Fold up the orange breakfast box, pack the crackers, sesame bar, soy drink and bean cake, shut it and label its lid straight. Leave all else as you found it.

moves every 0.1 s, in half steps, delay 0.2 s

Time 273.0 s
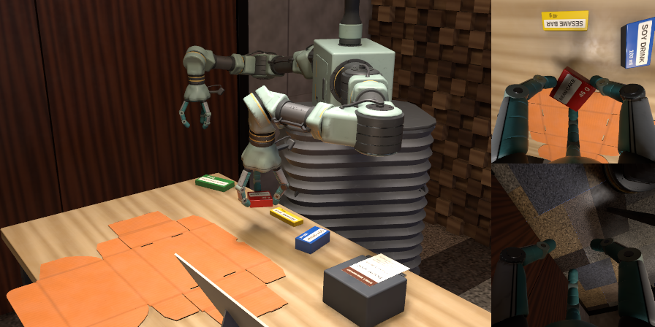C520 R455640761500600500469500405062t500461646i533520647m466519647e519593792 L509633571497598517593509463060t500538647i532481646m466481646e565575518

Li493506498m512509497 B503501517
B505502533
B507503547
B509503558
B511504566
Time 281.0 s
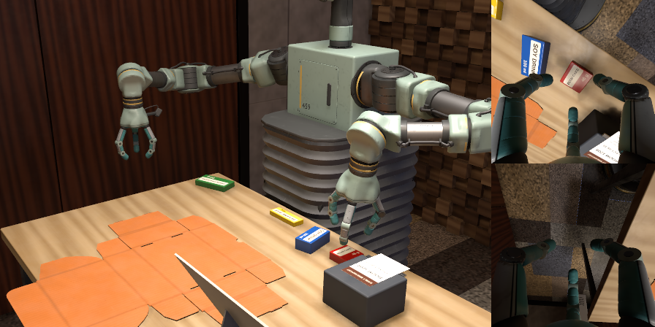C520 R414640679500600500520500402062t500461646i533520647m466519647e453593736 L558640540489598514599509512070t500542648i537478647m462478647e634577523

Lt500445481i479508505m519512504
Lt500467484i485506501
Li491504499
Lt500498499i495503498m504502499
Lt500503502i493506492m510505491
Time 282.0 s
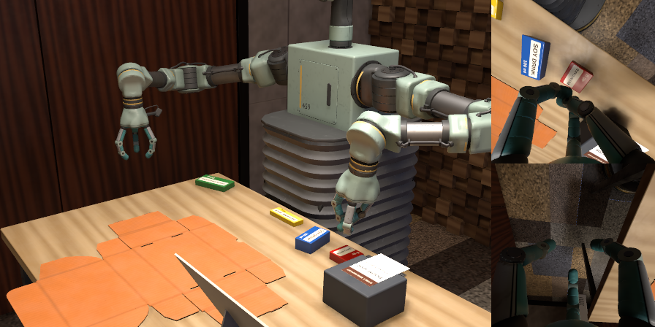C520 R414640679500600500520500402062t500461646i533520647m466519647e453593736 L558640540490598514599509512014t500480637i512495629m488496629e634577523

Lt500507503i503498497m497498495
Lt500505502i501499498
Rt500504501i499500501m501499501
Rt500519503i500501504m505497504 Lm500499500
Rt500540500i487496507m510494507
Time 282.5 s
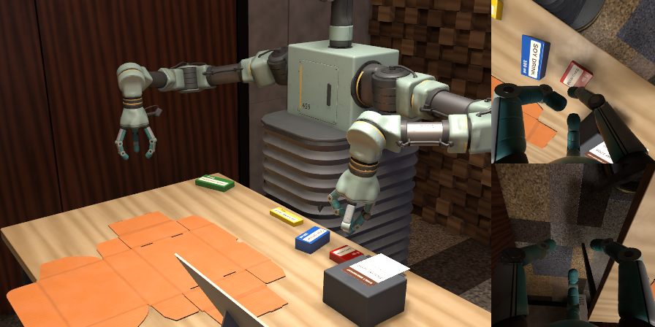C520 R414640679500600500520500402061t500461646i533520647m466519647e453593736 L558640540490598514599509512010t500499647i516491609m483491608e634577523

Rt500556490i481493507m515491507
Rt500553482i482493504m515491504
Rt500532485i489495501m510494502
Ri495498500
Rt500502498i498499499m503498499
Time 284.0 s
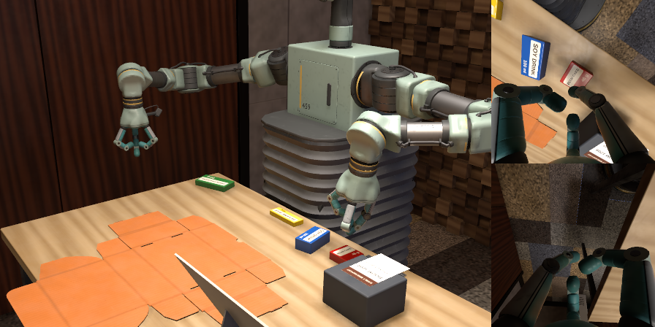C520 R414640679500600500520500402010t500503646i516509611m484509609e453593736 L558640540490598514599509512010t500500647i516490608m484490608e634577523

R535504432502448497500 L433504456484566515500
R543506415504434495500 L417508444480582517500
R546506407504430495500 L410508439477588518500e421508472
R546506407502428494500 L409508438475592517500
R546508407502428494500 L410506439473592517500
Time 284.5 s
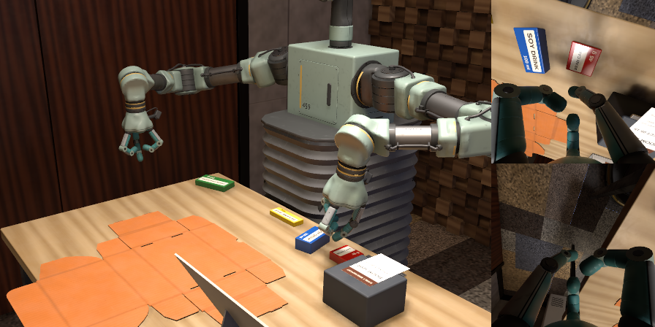C520 R418641671501600501541501409009t500500647i517509608m484510609e450594731 L549641535487599511598515484010t500500647i516490608m484490608e627578520

R547508408502426494500 L409506441471592516500
R547508405500426493500 L409506441469592515500
R547506405500428493500 L408506440469592512500
R546506407499428492500 L409508438467592511500
R546506407499428492500 L409508438467590511500
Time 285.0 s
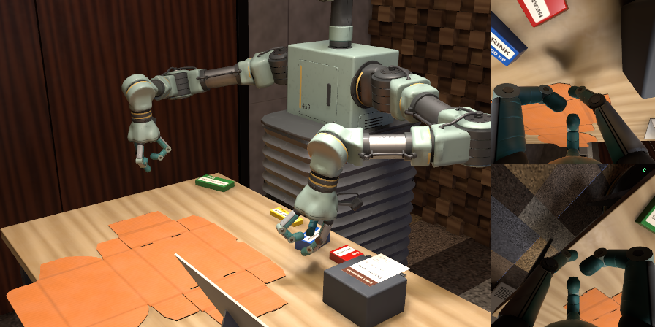C520 R427643652504600505579500439010t500500647i517509608m484510609e446594716 L531643522481598504568516428010t500500647i516490608m484490608e613580516

R547508408499428492500 L409506441467590508500
R547508408499428492500 L409506441465590507500
R547508408499428492500 L409506441464590506500
R546506407497428490500 L409508441462590504500
R546506407497428490500 L409508441460590503500
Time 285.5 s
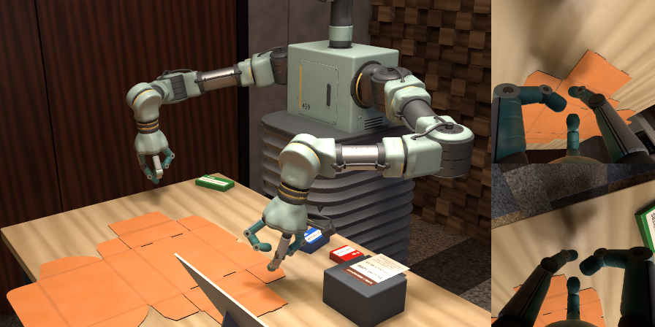C520 R436645632507599507599494488010t500500647i517509608m484510609e443593699 L511645508474597496507498400010t500500647i516490608m484490608e598584515

R546506407497428490500 L409506441459588502500
R547508408497428490500 L409506441457588501500e412520512
R547508408495428489500 L409506441458588499500
R547506408497428488500 L408506440457588498500
R547506408497428488500e532496392 L408506440455586497500
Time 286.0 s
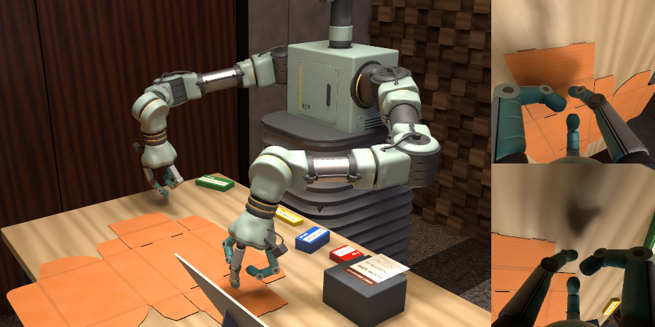C520 R444647615509599510594488532010t500500647i517509608m484510609e444590680 L495647497469595490456476414010t500500647i516490608m484490608e583589516

R539506422495440489500 L424504452461572496500
R527502450 L452502470472548497500
R514500478497480498500 L478498486
hold
hold
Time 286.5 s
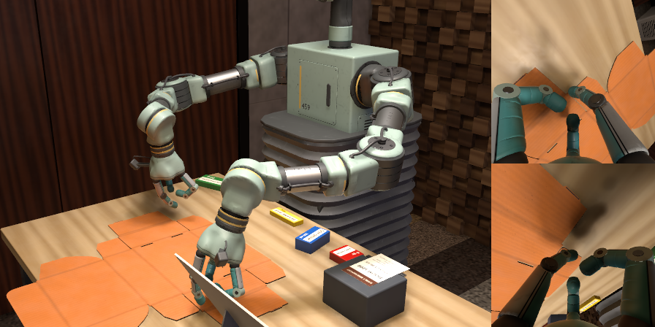C520 R452649598512598513570482569010t500500647i517509608m484510609e449589662 L478649486464592483419460457010t500500647i516490608m484490608e567592520

hold
L500496503
hold
hold
R499498504 L501494506
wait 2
L500494503
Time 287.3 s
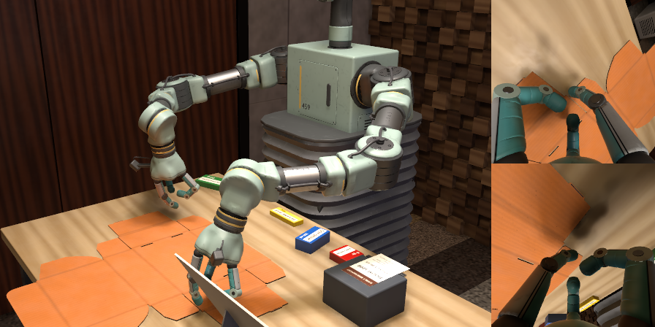C520 R453649598512599512568483571010t500500647i517509608m484510609e449589661 L477649486463591482418459460010t500500647i516490608m484490608e566592520

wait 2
R499514509 L499512509
R496530512 L497528515
R496540512 L497538518
R497538510 L498538513
R500534507 L499532509
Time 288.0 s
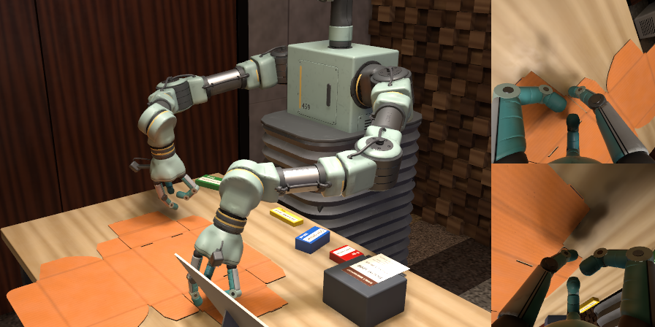C520 R452650598512599512568483571010t500500647i517509608m484510609e449590662 L477650486463591482418459460010t500500647i516490608m484490608e566593520

R499528504 L501526506
R500520503 L502518504
hold
hold
Rt500497501
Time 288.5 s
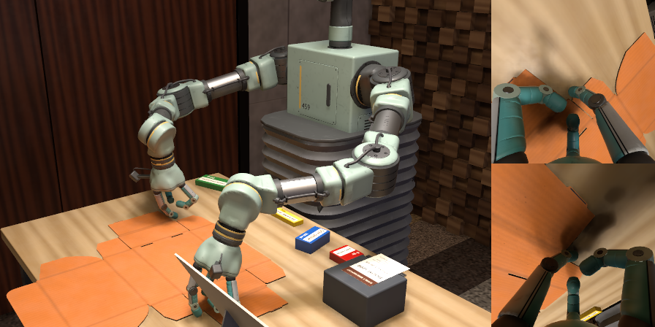C520 R452657599512599512569483571010t500502646i517509608m484510609e449594663 L476657488463591482418459460010t500500647i516490608m484490608e565597521

hold
Rt500496502
R503504502 L502502504
R501500496t500495503 L503500512t500501500
R500498490 L505496521
R506496499500502500500t500494504 L505496534
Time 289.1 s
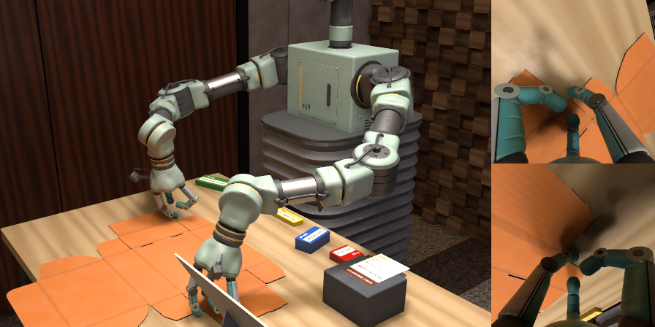C520 R452657599512599512569483571011t500502645i517509608m484510609e450595662 L476657488463591482418459460010t500500647i516490608m484490608e565597521

R510496517 L507494542500502500500
R517496545500504500500t500494504 L505494558500504500500t500499500
R522500568500506500500t500495503 L506494574500506500500
R525502585 L505494585
R527502589501506498500 L505496591500506500500
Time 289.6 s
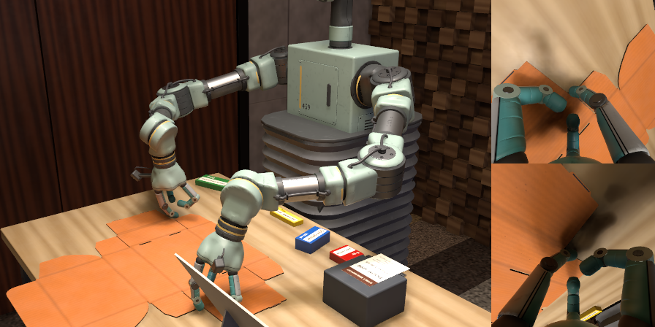C520 R453656601512599512570483570010t500499647i517509608m484510609e449594663 L477657494463591482418459461010t500501647i516490608m484490608e568597521

R527504592501506498500 L505498591501506498500
R528504590501506498500t500497501 L505498591501506498500
R528504590 L505498591501506498500
R528504590501506498500t500498501 L505498591500506500500t500499499
R528502587 L505498585500506500500
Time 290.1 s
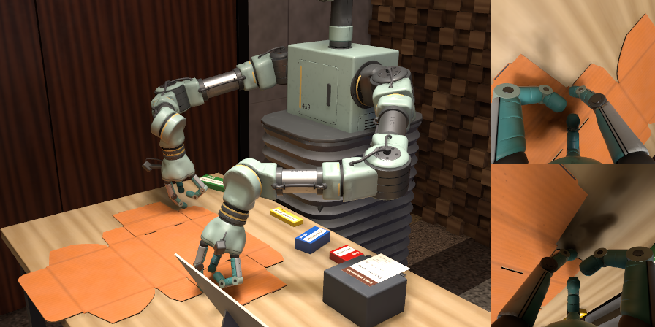C520 R457657617512599511572484567010t500499647i517509608m484510609e445596679 L478656511463591484416459464010t500501647i516490608m484490608e571597520

R527502582501506498500e500518574 L505498578502506501500
R522502571 L505498561t500499500
R518500560 L503494544500504500500t500499500
R515492548501502498500 L500486520
R513478537t500498501 L497472500
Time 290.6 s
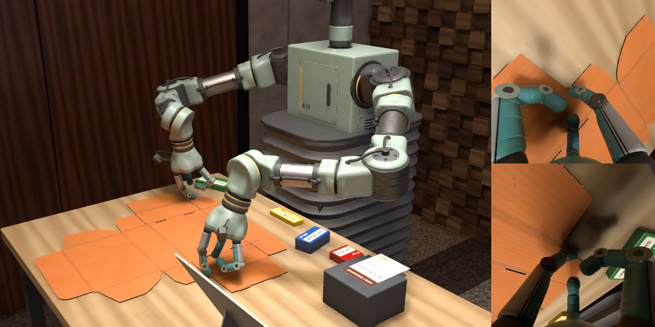C520 R462657632513599511574483565010t500500647i517509608m484510609e444599694 L479656526462591485415459467009t500500647i516490608m484490608e571598520

R509454529 L497452488
R506436522t500501499 L497438483
R505444516t500502499 L499446487t500501500
Rt500502499
hold
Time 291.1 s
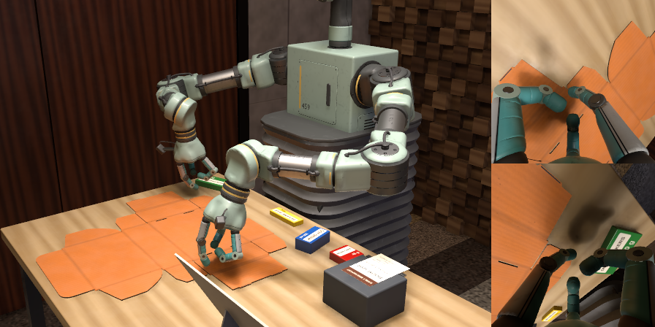C520 R463650638513599511575483564010t500498647i517509608m484510609e444596701 L478650526462591485415459468010t500499646i516490608m484490608e570595520

L500492500
hold
hold
R468496476494502508500 L476498509499502509500
R434496452488502516500 L451500519497504515500
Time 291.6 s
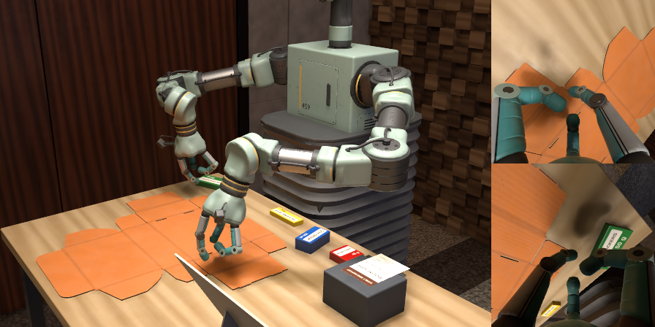C520 R464648639513598511575482564010t500500647i517509608m484510609e443594702 L478647525462591485415459468010t500500646i516490608m484490608e570593519

R405496430485504521500 L429502525493504522500
R393498422484504525500 L420502528494506525500
R389498421483506527500 L417500529493504527500
R390496420481506526500 L418500531493506527500
R389496419481506526500 L418500531492506529500
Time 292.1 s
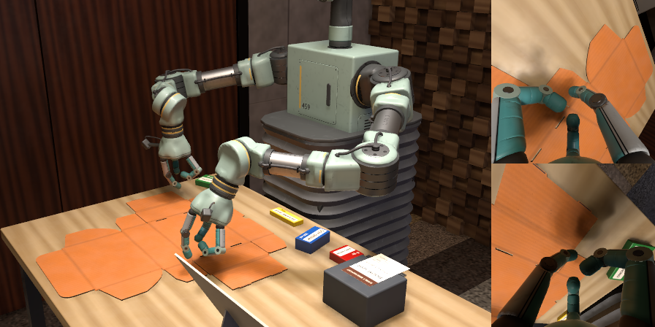C520 R449648628503600504577495563010t500500647i517509608m484510609e443592697 L467647528452586484419449471010t500500646i516490608m484490608e565596521

R389496419481504526500 L419500530492506529500
R389496419481504526500 L419502530490504527500
R389496419480504527500 L417502529490504527500
R390498420480504527500 L416502530491504526500
R389498421480506527500 L417500529493506527500
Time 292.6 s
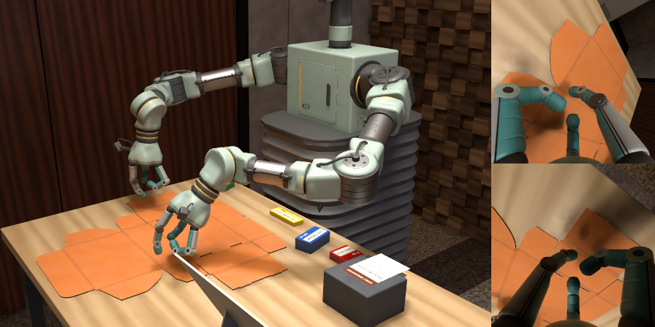C520 R427648612487599492579515560010t500500647i517509608m484510609e443591688 L450648534437575482428434477010t500500646i516490608m484490608e557603526

R389498421479506525500 L419500530492506529500
R390498420479506525500 L419502530492504529500
R390498420479504525500 L419502530490504527500
R395498423479504525500e527502413 L422502529491504526500
R424498444 L443500520
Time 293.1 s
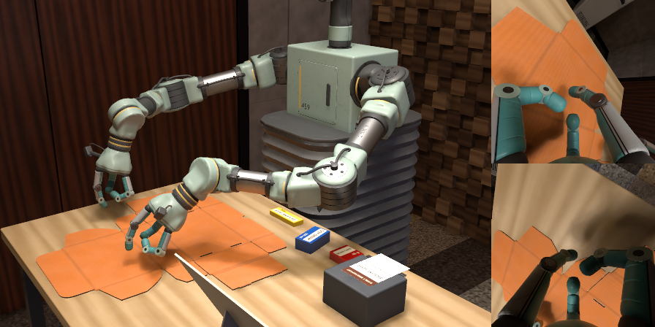C520 R404648596471594480576535554009t500500647i517509608m484510609e445593676 L433648539424562480441421483010t500500646i516490608m484490608e548609534

R456496468491502513500 L468498514496502512500
hold
hold
hold
hold
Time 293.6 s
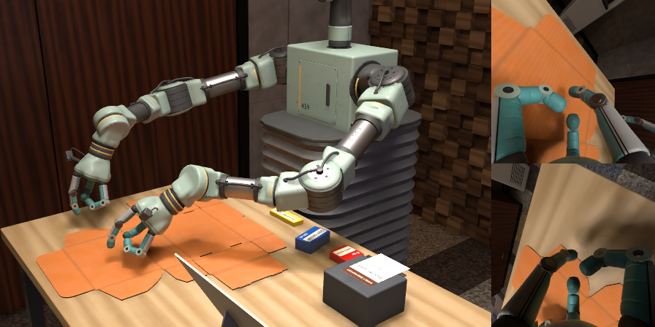C520 R392648587462589474573546550009t500500647i517509608m484510609e448593665 L424649542418553479448415487010t500500646i516490608m484490608e542613540

hold
hold
R504496501 L504498501
hold
R506496502 L504498498
R504496501
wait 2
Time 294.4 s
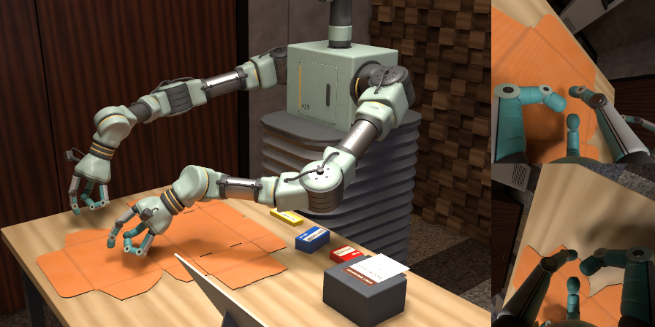C520 R392648587461588474573547550009t500500647i517509608m484510609e448593665 L424649542418553479449415487010t500500646i516490608m484490608e542614541

R506508499 L506516499
R507518498 L508534499
R510528497 L508546499
R510530497 L507544500
R510522497 L504538501
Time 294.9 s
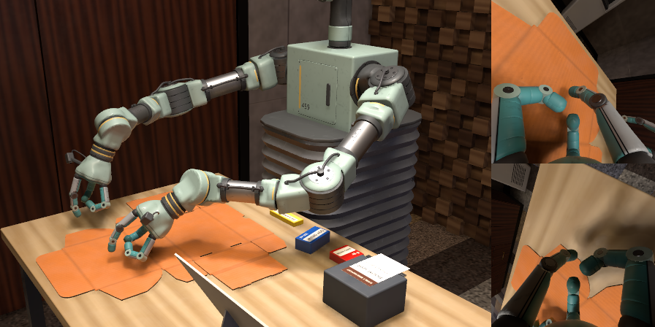C520 R392649586461588474573547550009t500500647i517509608m484510609e449594665 L424651541418553479449415487010t500500646i516490608m484490608e542614541

L503532502
L503522502
hold
R500500500
hold
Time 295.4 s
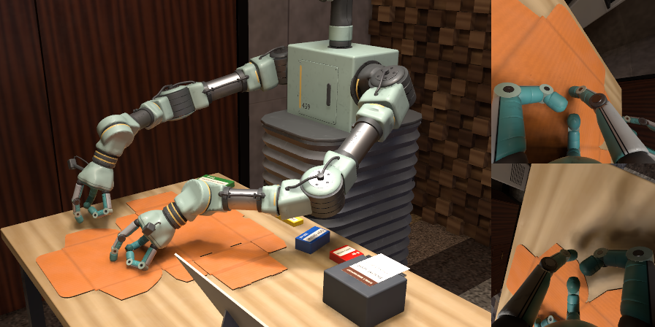C520 R394653586461588474573547549009t500500647i517509608m484510609e449596664 L425657541418553479449415487009t500500646i516492608m484492608e543617542

Li500498501m500498501
Li500497501m500497501
hold
Lt500499500i500496501m500497502
Lm499496502
R499498502
hold
Li500496501m499496502
hold
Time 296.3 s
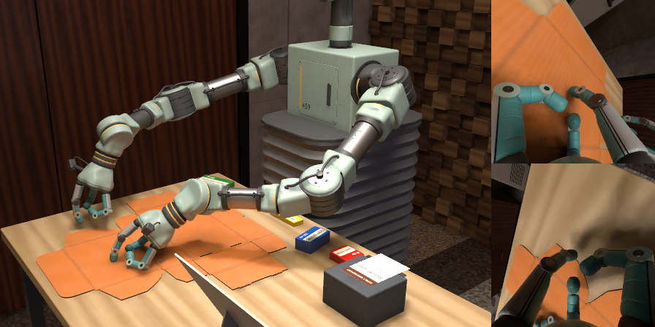C520 R393653585461588474573547550009t500500647i517509608m484510609e450596663 L425657541418554480448416487009t500500647i517492608m484492608e542617542

Li499495501m499496502
Lm499495502
Li499495502
R502504501
R502514501
R503522500
R506522495
R508516489
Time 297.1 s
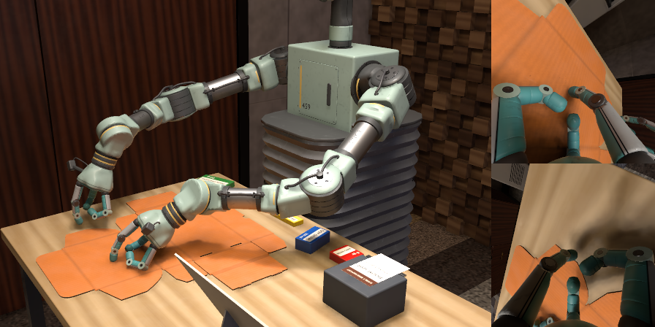C520 R393654586461588474573547550009t500500647i517509608m484510609e450597663 L425657541418553480448415487009t500499647i516491608m484491608e542617542

R512508484
R515504483
R513500485 Lm499495502
R510500490
hold
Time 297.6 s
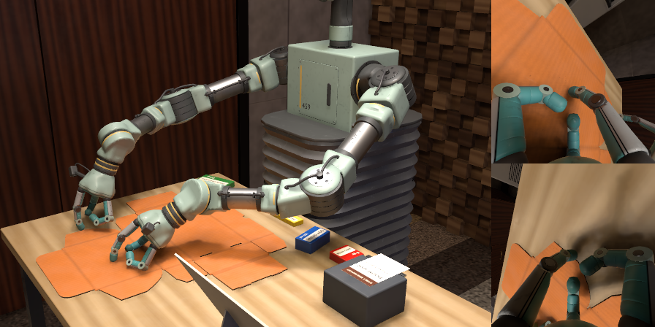C520 R395657583461588474573547550010t500500647i517509608m484510609e451598661 L425657541418553480448415487009t500499647i516491608m484491608e542617542

R508498493 Li499495502
R508496493e501490491
R508490493t500501500
R508484493
R509476491
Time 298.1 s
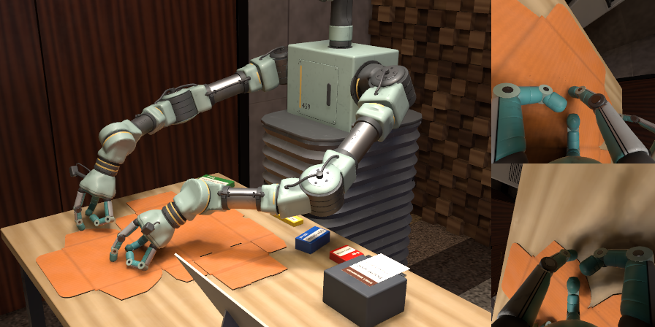C520 R395657583461588474573547549010t500500647i517509608m484510609e452598660 L425657541418553480448415487009t500499647i516491608m484491608e542617542

R510474490 Lm499495503
R511472488
R512472487t500500499
R515472483
R516472482
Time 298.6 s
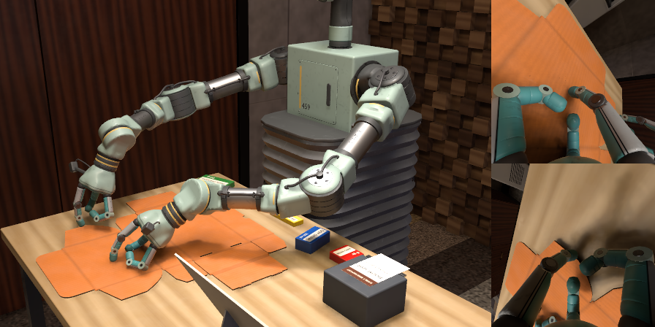C520 R395654583460588475573547549009t500500647i517509608m484510609e451595660 L425657541418553480448415487010t500499647i516491608m484491608e542617542

R513478485t500501499
R511484488
R505492496
R500498503
R495504511t500502500 L503508502
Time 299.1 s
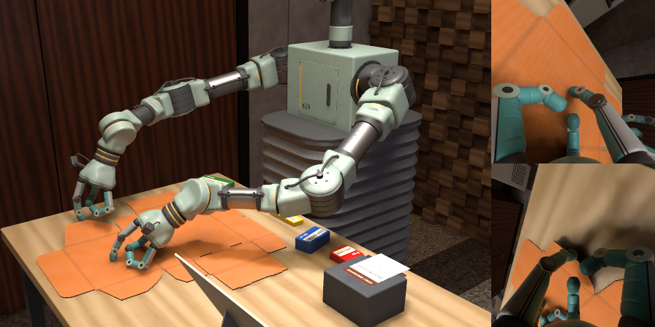C520 R396649581460588474573547549010t500499646i517509608m484510609e450593660 L425657541418553480448415487010t500499647i516491608m484491608e542617542

R489508519 L504490501
R483504530t500501500 L504470501
R478492536t500499500 L506452502m500496502
R482484534 L505448504
R489482525 L503458502i501503499m500503498
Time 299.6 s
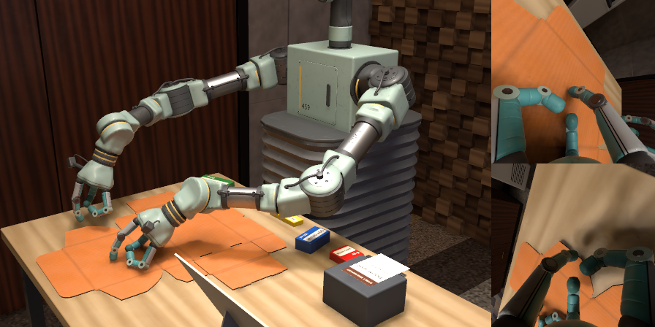C520 R394651584461588474573547550010t500501646i517509608m484510609e449593662 L425655541418554479448416487012t500499647i515487609m483487610e542616542

Li501504499m500504498
Lm500504498
hold
Li500501499
hold
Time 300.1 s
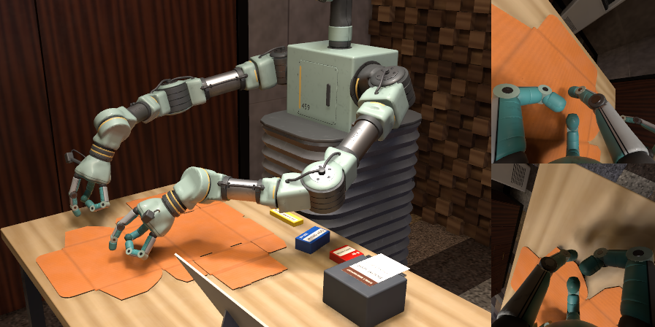C520 R392649587461588474573547550009t500500646i517509608m484510609e448592666 L425650541418553479449415487011t500499647i516490609m483490609e543614540

hold
hold
R505496504
hold
hold
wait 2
